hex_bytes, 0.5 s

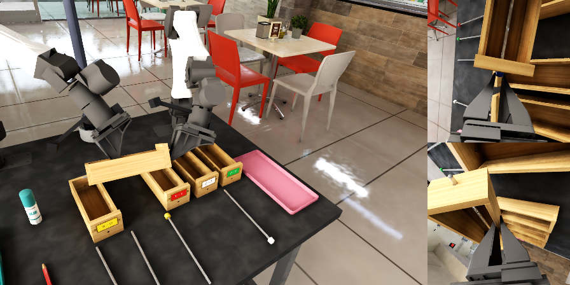R -206 456 555, 63 74 -24, -38 56 74, 6. L -69 450 587, -19 74 -64, -38 55 75, 12. Camera 1402, 5 56 83, 100 -9 0

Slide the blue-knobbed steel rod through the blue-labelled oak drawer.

80D7FB7FE80680E801FFF81A80881F7FD7FE7FFA6F
